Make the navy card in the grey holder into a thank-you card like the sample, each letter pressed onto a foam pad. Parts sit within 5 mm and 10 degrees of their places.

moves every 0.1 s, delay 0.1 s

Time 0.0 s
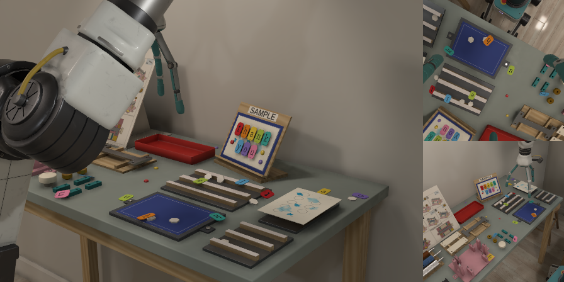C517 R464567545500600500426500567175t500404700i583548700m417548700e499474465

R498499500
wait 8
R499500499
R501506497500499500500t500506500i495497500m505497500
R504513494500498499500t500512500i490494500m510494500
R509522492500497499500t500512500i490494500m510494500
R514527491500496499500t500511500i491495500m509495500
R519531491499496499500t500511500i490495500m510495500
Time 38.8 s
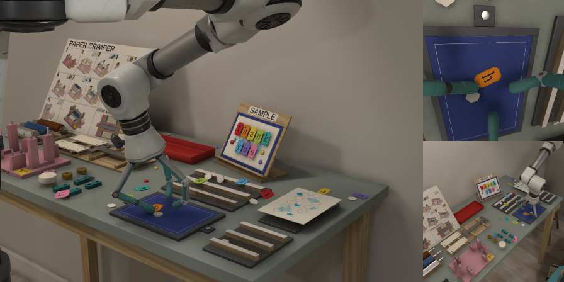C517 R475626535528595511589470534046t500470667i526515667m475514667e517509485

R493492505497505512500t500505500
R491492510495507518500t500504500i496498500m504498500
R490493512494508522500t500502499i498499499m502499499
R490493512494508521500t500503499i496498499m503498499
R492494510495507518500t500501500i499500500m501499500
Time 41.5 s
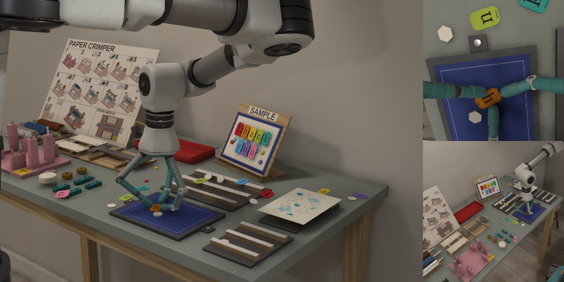C517 R468629539496600499597504523021t500483667i514508667m485509667e522518476

Rt500503499i498499499m504497499
Rt500503499
Rm504497499
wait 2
R499496500
R497492501
R487484506500501500500
R473479513e489491518
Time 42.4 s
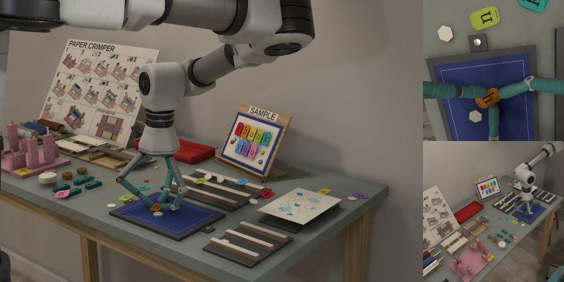C517 R469628539496600499597504523019t500483667i512507666m485509668e522518476

R455482523499502500500m503497498e477495532
R442489531499503500500e465500543
R435496535500504500500
R434502535
R444510529501503500500
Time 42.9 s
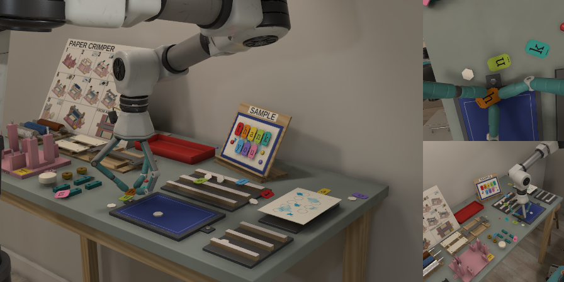C517 R452623548496600499598505520019t500483667i512507666m485509668e512517489

R457516521
R475514513
R487508506
hold
hold
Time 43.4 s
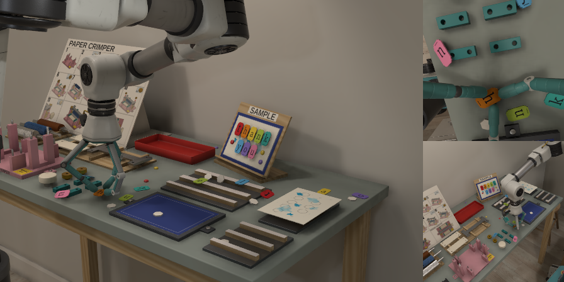C517 R436627557496600499598504517019t500483667i512507666m485509668e498522500

R499500499500500500500
hold
R499501499
R499504500
R499507500
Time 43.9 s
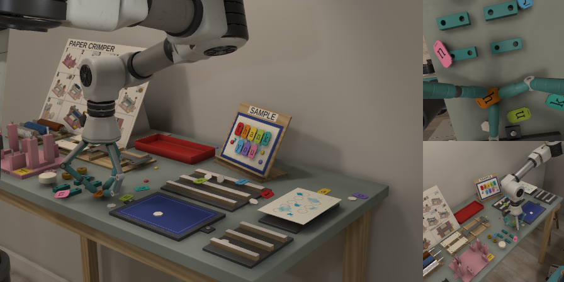C517 R435628556495600499598505517019t500483667i512507666m485509668e498522500

R499507500
R499506500
hold
R498502499t500501500m502498499
Rt500499500i499500500m501500500
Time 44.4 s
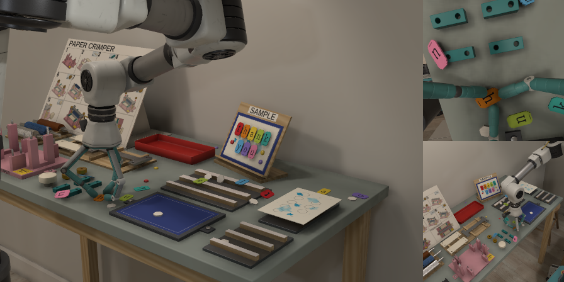C517 R436631556495600499598505517019t500483667i512507666m485509668e498524500

Ri501501500m499501500
R499500500t500498500i503501500m498501500
Rt500497500i503502500m496502500
Rt500497500i503502501
Rt500497500i502501500m496502501
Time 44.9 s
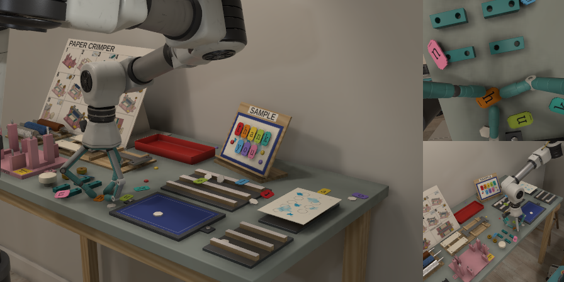C517 R435631556495600499598505517024t500481667i514509666m483510667e498524500

hold
Rm497501501
Rm497501501
hold
Rm498501502
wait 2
R499496500
R500490498t500502500i501500501m501499501
R508478492500498500500t500502499i499499500m502498499
R519468482500495500500t500503498i497499499m504497497
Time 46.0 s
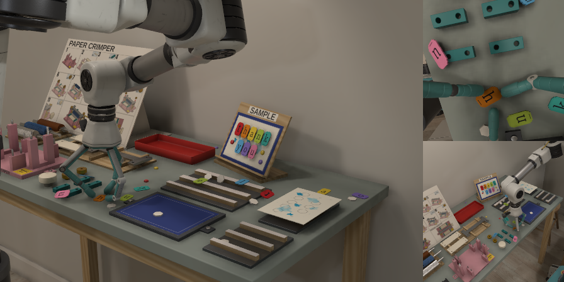C517 R436630556496600499598504517029t500479667i516509666m480512669e498523500

R538471468500489500500t500503499m504498498
R553480455500484500500t500500501i500500501m501500500
R563491446499480500500i503501502m500501502
R565497444499479500500
R557501450499482500500m499500501e542488445
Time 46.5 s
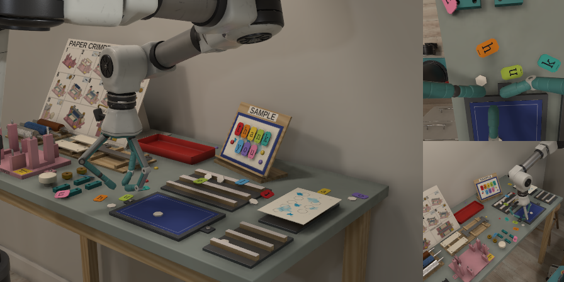C517 R451621543496600499594504532024t500481667i515509667m484510667e514515487

R546504459499486500500
R528504474
hold
hold
hold
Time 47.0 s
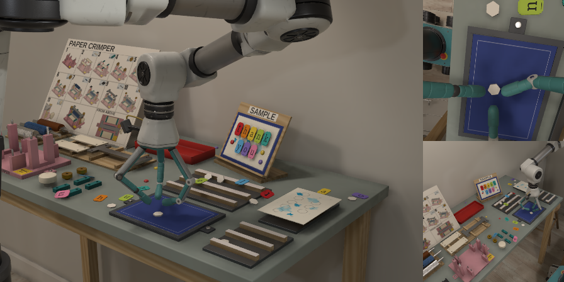C517 R469622528496600498587505549026t500481667i517509667m483510668e526512470

hold
R499506500500493499500
R500513500500487500500
R500517500500487500500
R500515500
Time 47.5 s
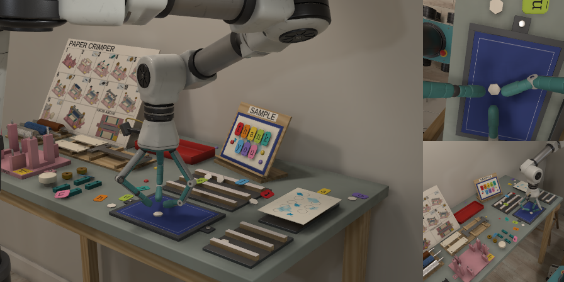C517 R469624528496600497584505554026t500481667i517509667m483510668e526513471

R499512500
R498508499
hold
R499501500
hold
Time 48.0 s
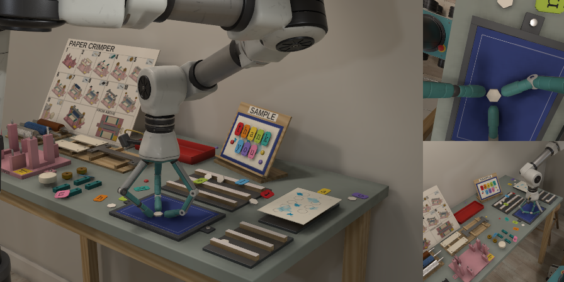C517 R470629528496600497580505560025t500481667i517509667m483510668e525516471

Rt500505500i496498500m505498500
hold
Rt500505500i496498500m504498500
Rt500505500i496498500m504497500
Ri496498500m504497500
Rt500499500i499500500m500499500
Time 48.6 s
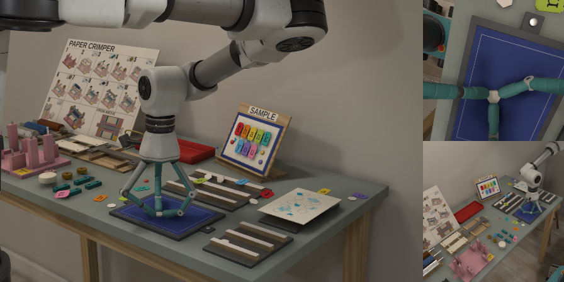C517 R470629528496600497580505560014t500487667i512507667m488507667e525516471

Rt500502498i496498497m504498497
Rt500503498
R498500500i495498498m505498498
Rt500503499
Ri495497497m506497497
Rt500504498i494496497m506496497
Ri493496496m507496496
Rt500505497i492495496m508495496
hold
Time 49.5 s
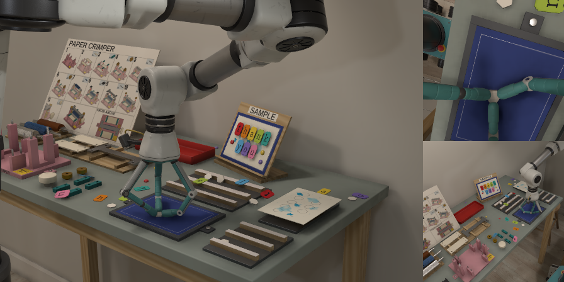C517 R470629528496600497580505560011t500489666i511506667m489506667e525516471

R499496500t500506496i491495495m509495495
R497492502
R488488515
R476487531500499500500
R463490550500498499500
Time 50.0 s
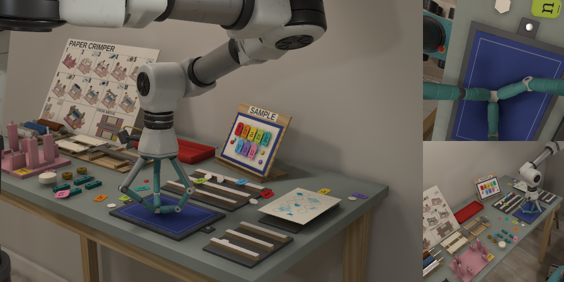C517 R468627530496600497580505560011t500489666i511506667m489506666e525515472

R455494562500497499500
R450498569500496500500
R449500569
R455504560501497500500
R464507548
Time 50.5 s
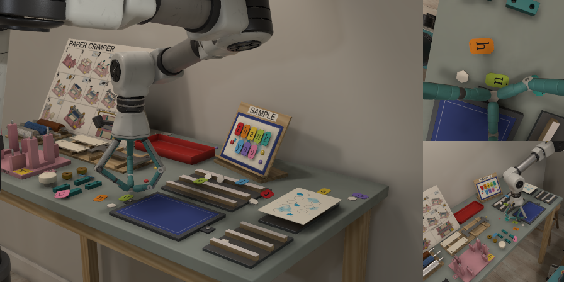C517 R450625556496600496577505563011t500489666i511506667m489506666e508519493

R477506529
R488503514
hold
hold
hold
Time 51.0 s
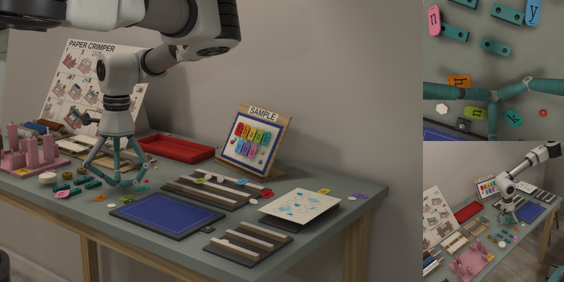C517 R443627566497600497577505564011t500489666i511506667m489506666e496523502

R499503500
R499506500
R499508500
R499507500
R499505500
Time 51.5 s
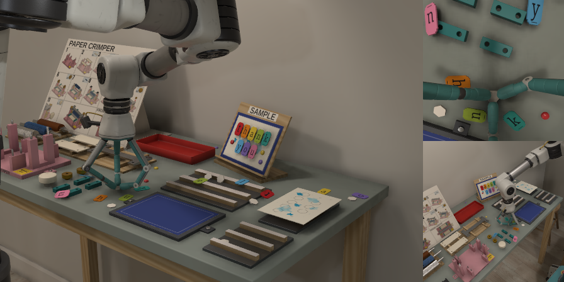C517 R443629566497600497577504564011t500489666i511506667m489506666e495524501

R499503500t500505498i493496496m507497497
Rt500502499i498498499m502499499
Rt500499500i501500500m499500500
Rt500498500i501501500m499501500
Rt500497500i502502500m498501500
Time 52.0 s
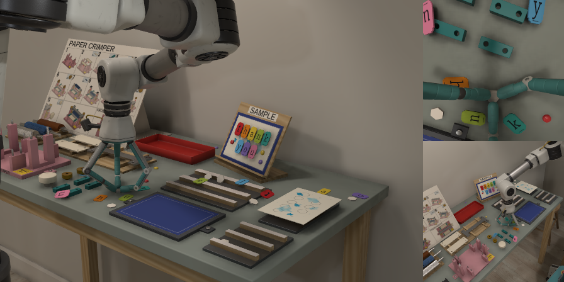C517 R443630566497600497577504564011t500489666i511506667m489506666e495525501

Rt500496500i503502500m497502500
Rt500497501m497502501
Rt500498502i502501501
hold
Rt500499500
Rt500499500
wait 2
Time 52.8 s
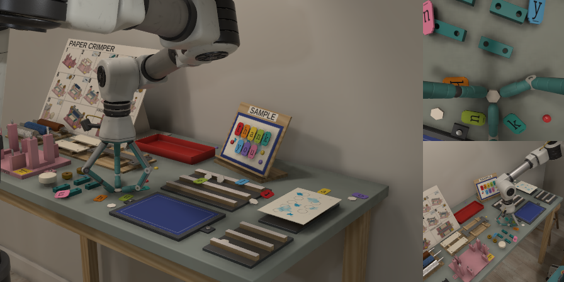C517 R443630566497600497577504564021t500483667i515509668m486508667e495525501

R499495500
R500489499t500497500i502501500m497502500
R507476496501499499500t500494500i505503500m495503500e512480497
R518465490502499498500t500495500e524471489
R538465479505497496500
R556473468507497494500
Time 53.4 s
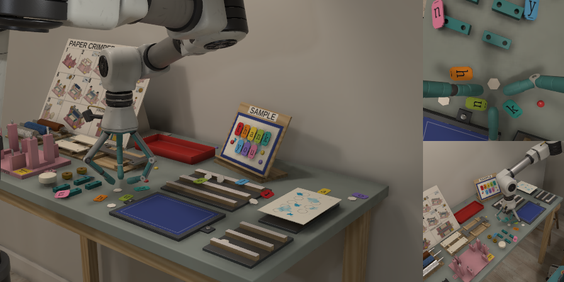C517 R447623564498600499576502565032t500478668i519511668m481511667e498520501

R570485461509496492500
R575493458509495491500
R577497457509495491500
R577498457509495491500
R577498457509496491500
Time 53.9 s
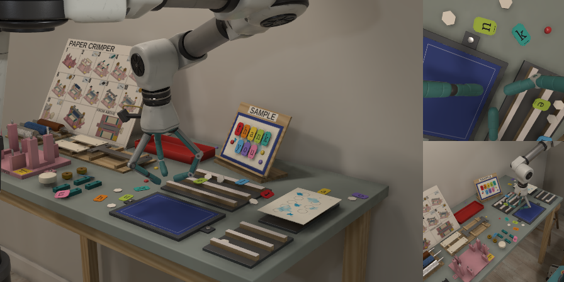C517 R476618549509599512571485569032t500477668i520511668m481511667e519508482

R577499457509496490500e535484433
R576499458508496490500e531485431
R576499458508495490500e526487429
R576500458508496490500e521491428
R574500459508496490500e516493429
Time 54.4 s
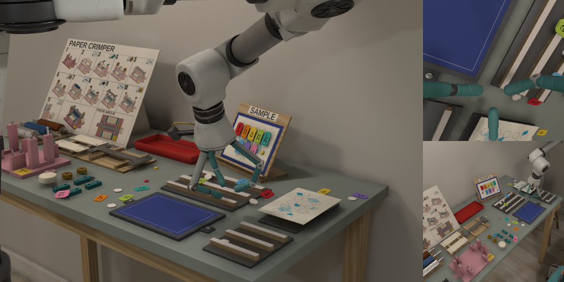C517 R510618533520595526564467570032t500477668i520511668m481511667e534502454

R564502463507496491500
R552503471506497492500
R532503481504498494500
hold
hold
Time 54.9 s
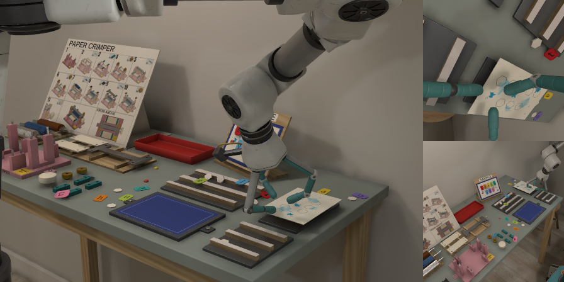C517 R533618522528589535556455569032t500477668i520511668m481511667e539500430

hold
hold
R499508501
R500516502
R503520504
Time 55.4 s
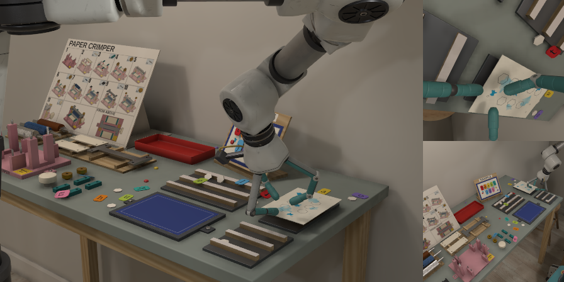C517 R534620521529589536556454569032t500477668i520511668m481511667e539501429

R505517507
R508510511
R509504513t500503500i498498500m502499500
R507499509502500498500t500505500i496497500m504498500
R502496503505500497500t500507500i493496500m506496500
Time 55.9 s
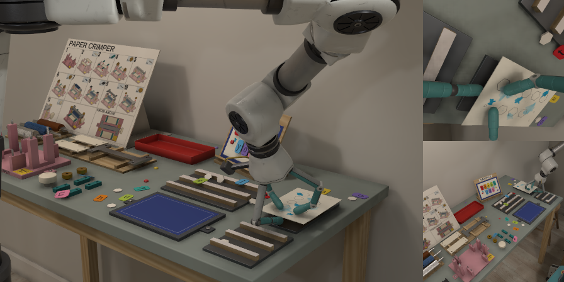C517 R537625525529589535556454569029t500479668i519510668m482510667e539504434

R497495498507500495500i495498500m504498500
R496494497507500494500t500505500i495498500m504498500
R496494497507500494500t500505500i496497500m504498500
R496493498506500494500t500505500i496497500m504498500e501504489
R496494498506500495500t500505500i496497500m504498500e500504492
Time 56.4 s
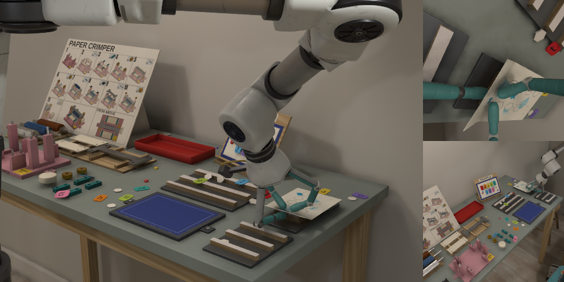C517 R537624525535583543552445565011t500488668i510506668m489506667e539506430

R497495499505500496500t500505500i495498500m504498500e500504493
Rt500505500i495498500m504497500
R498497499t500500499i495497499m504497500
Rt500499499i496496499m504497500
Rm505497499
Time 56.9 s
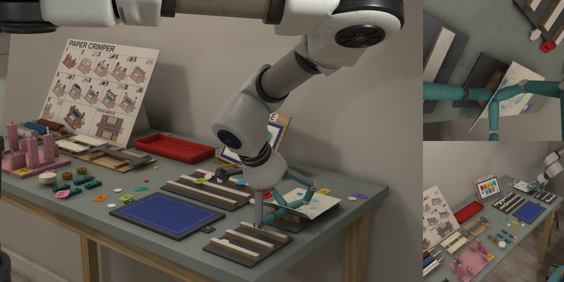C517 R537622525538579547550439562002t500491668i505504668m494504668e539508428

Rt500505497i497497497m503498497
R498499500t500507497i496497496m504498496
hold
hold
R500492502
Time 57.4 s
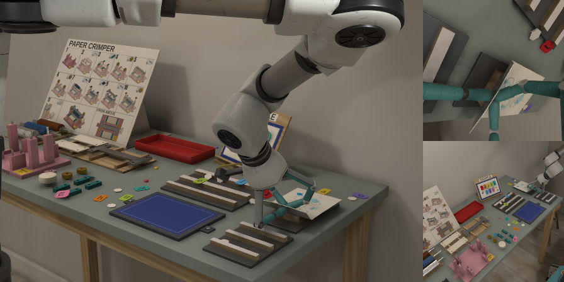C517 R537622525538579547550439562001t500493668i505505668m494505668e539508428

R502485504
R504478507
R505475508
R506474509499500500500
R507473510499500501500
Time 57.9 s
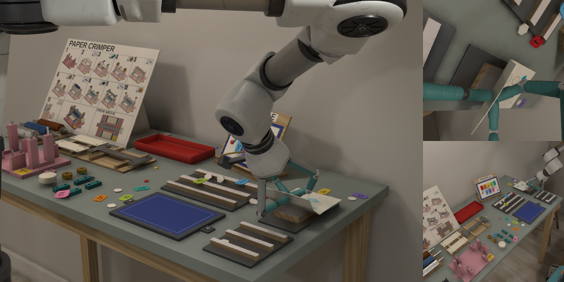C517 R539616527538579547550439562000t500493667i505504668m494504667e539505428

R508468511498500502500
R509465512496500503500
R510462514494500505500
R510460515491500507500
R510458515489500509500
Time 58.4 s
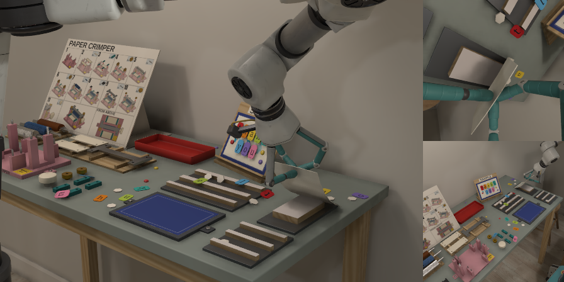C517 R543603532535583543553445565000t500494667i505504668m494504667e539496428

R509457515487501511500
R504459513487505513500e496481516
R494463510488510515500e495483521
R478473502491520516500
R464483495494529515500
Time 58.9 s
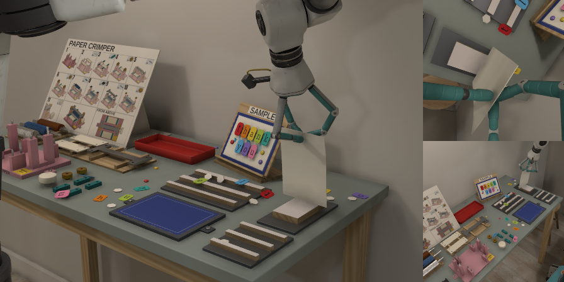C517 R544588536522594526565466568000t500494667i505504668m494504667e537486434

R454493489496536513500
R450498486497539511500
R448501485498540509500
R448501485498540507500e496493514
R448501485497540506500e495492517
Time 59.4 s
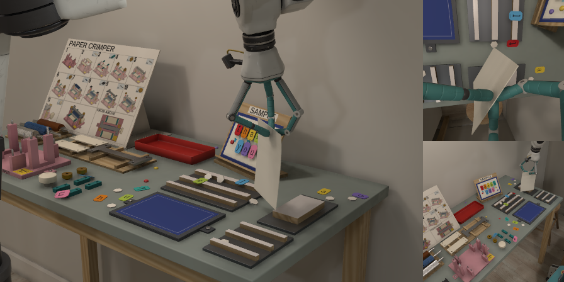C517 R525586530515598512594483528000t500494667i505504668m494504667e535482441

R448501485497541505500e494492519
R448502485497541504500e494494520
R449502485497541503500e493495521
R449502485497540502500e492495523
R451503485496539501500e492496523
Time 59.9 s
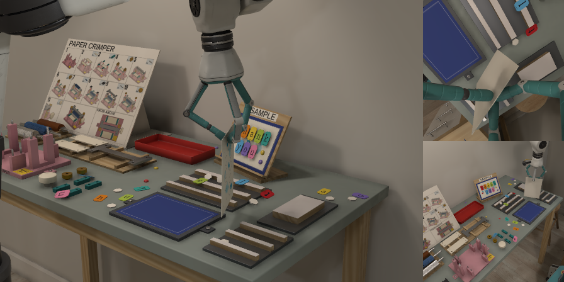C517 R505587523512599500596489473000t500494667i505504668m494504667e532479450

R458505487497533501500e492498521
R467508490497526500500e494502518
R480506493498516500500
hold
R496500499
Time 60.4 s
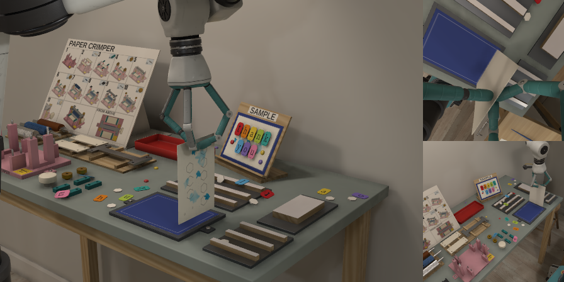C517 R491590518510599492578487439000t500494667i505504668m494504667e529478459

R498499500500501500500
R498499500
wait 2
R498503500
R498506501
R498508501
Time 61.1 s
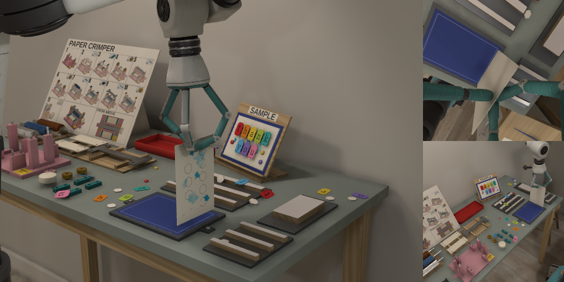C517 R490590518510599492577487438000t500494667i505504668m494504667e529478459

R498508502
R496506503
R493505504
R490503507
R488502508
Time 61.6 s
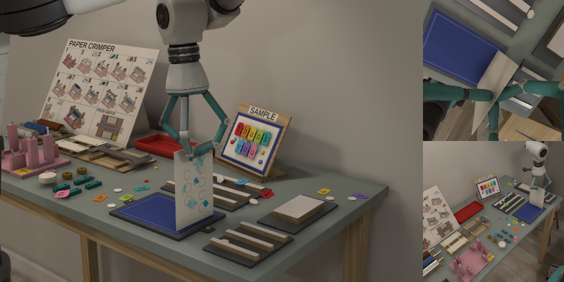C517 R489594519510599492577487438000t500494667i505504668m494504667e529480461

R486501510
R486501511
R485502511
R486504510
R486505510
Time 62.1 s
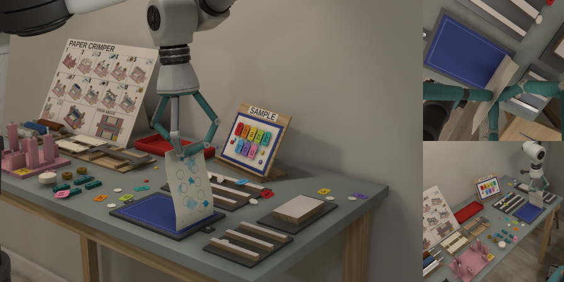C517 R485595523510599492577487438000t500494667i505504668m494504667e526481467

R486506510
R486507510
R486508511
R486510510
R487511510
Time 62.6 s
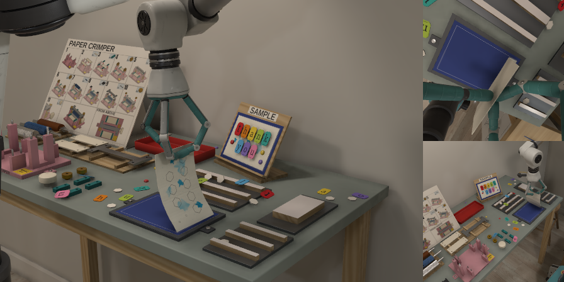C517 R480598527510599492577487438000t500494667i505504668m494504667e523484473

R488512509e492506514
R488512509e492507514
R489512507
R490511507
R492510505
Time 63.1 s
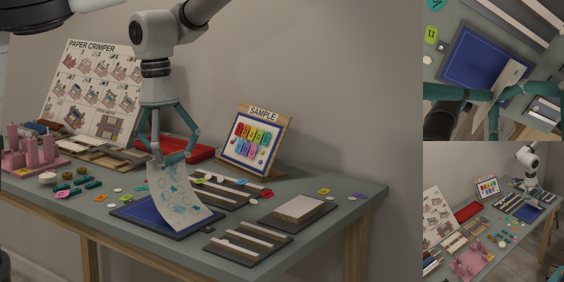C517 R475603531510599492577487438000t500494667i505504668m494504667e520487480

R493509504
hold
hold
R498500501
hold
